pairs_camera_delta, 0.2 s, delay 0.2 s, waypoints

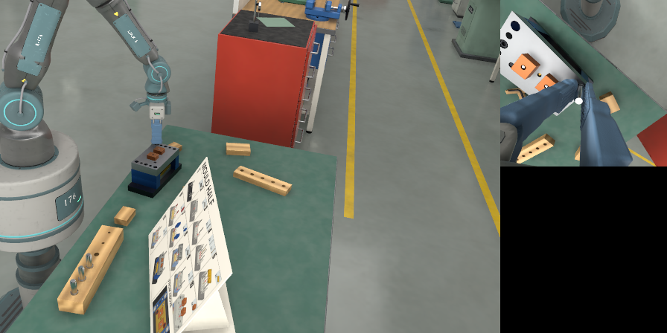R -314 -93 1612, -11 84 53, -18 -54 82, 12. Base. Camera 924, 11 -84 -53

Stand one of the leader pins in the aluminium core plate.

position x=+0 y=+1 z=+0 rotation rx=+0.1 ry=+0.0 rz=+0.4 grip=+6 | base forward=+0 left=+0 turn_left=+0.0
